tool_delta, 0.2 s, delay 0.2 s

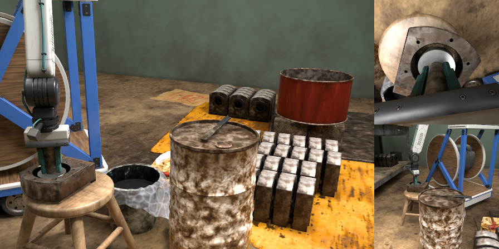R -377 458 954, 0 100 0, -98 0 -21, 30. Camera 807, 0 32 95, 100 -2 0

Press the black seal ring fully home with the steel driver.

R500500515500500500490
